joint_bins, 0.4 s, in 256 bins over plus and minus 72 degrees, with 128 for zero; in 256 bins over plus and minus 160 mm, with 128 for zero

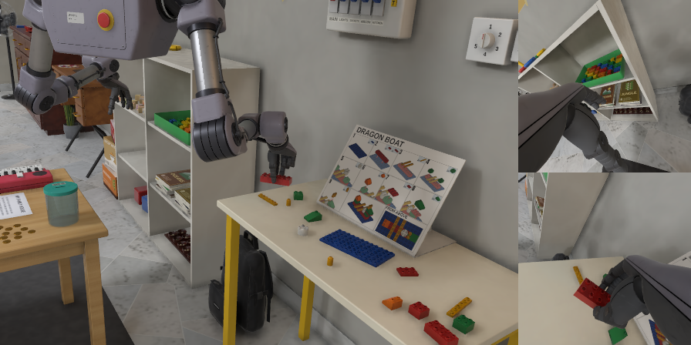R joints -30 21 120 13 -51 8, 325 -340 127, 0 0 -100, 100 6 0, 26, tips 15 25 124, 22 66 125, 5 66 125, -12 41 57, -27 39 53. L joints 1 25 109 21 -71 8, 487 386 219, 0 0 -100, -100 0 0, 96, tips 15 12 123, 26 -105 124, 5 -106 125, -16 -106 122, -40 -102 103. Torso joints 547. Base. Camera -988 -809 647, 87 35 -34, 39 -92 5

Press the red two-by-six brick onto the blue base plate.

127 130 128 128 129 129 29 128 128 128 128 128 128 128 128 128 128 129 127 128 129 127 128 127 128 127 128 128 255 128 128 128 128 128 128 128 128 128 128 128 128 128 128 128 128 125 123 126
